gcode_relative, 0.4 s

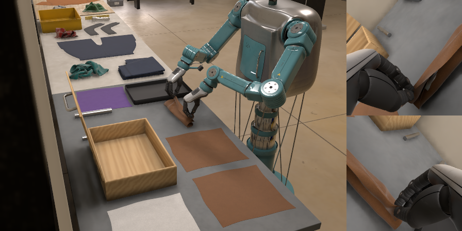R 492 -105 917, 2 0 -100, 98 21 2, 0, tips 16 44 122, 22 57 125, 5 56 124. L 485 102 908, 0 0 -100, -99 13 0, 0, tips 15 -46 122, 21 -54 125, 4 -50 123. Base. Camera 1080 1492 1736, -30 -82 -48, -94 34 0

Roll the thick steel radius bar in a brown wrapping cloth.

T1 G91 G1 X-14.4 Y-1.5 Z-16.0 A0.0 B0.0 C0.0 S0.1
T2 G91 G1 X-11.0 Y0.5 Z-11.1
